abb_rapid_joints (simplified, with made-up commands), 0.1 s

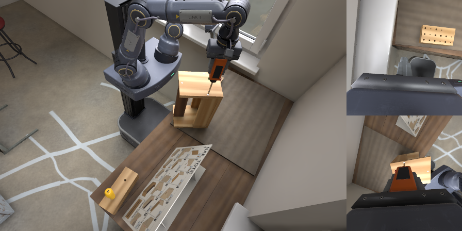R joints -40 31 -27 52 -7 104 70, 489 -117 462, 3 0 -100, -83 -56 -2, 42. L joints 33 -20 -10 135 -8 36 -36, 253 384 214, 34 2 -94, 8 -100 0, 0. Torso joints 590. Base. Camera 647 -676 970, -26 47 -84, 79 61 9
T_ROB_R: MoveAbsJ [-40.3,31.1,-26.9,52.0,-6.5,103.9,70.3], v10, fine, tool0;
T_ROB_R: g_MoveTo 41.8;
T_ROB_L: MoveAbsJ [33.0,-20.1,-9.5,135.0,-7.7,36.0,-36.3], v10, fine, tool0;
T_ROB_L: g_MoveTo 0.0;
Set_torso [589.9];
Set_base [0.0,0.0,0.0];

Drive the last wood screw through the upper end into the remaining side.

T_ROB_R: MoveAbsJ [-39.5,31.4,-26.9,54.0,-5.6,102.7,71.1], v80, fine, tool0;
T_ROB_R: g_MoveTo 32.1;
T_ROB_L: MoveAbsJ [33.0,-20.1,-9.3,134.8,-7.8,36.2,-36.1], v20, fine, tool0;
Set_torso [588.8];
Set_base [0.1,0.0,0.0];
